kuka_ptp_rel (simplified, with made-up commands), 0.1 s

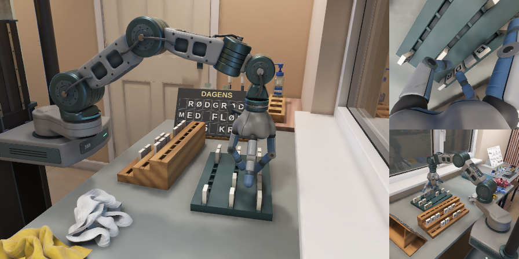R joints 27 -28 49 63 -1 70 1, 703 -65 90, -2 0 -100, 100 2 -2, 18, tips 0 -19 158, 124 0 138, 0 18 158, -124 0 138. Torso joints 524. Base. Camera 718 -806 449, -21 92 -33, 97 23 1

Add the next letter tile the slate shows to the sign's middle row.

PTP_REL {A1 -1.05, A2 1.48, A3 1.78, A4 -2.79, A5 0.00, A6 1.01, A7 -0.43}
GRIP(17.6)
